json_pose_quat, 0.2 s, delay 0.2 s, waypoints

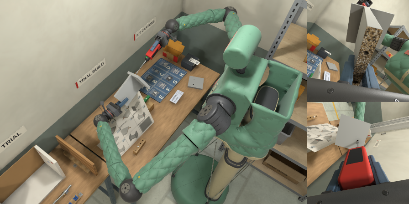R 610 -118 1386, 16 90 -40, 7 40 92, 42. L 641 182 1205, -29 -93 21, -82 36 45, 16. Base. Camera 39 1030 2596, 25 -53 -81, -88 -47 4
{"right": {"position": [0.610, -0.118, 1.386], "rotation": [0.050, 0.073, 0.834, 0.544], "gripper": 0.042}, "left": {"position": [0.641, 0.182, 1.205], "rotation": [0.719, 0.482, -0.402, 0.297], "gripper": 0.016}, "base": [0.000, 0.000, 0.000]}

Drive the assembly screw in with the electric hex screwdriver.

{"right": {"position": [0.609, -0.115, 1.386], "rotation": [0.050, 0.074, 0.836, 0.542], "gripper": 0.032}, "left": {"position": [0.640, 0.183, 1.206], "rotation": [0.722, 0.482, -0.398, 0.298], "gripper": 0.000}, "base": [0.000, 0.000, -0.001]}
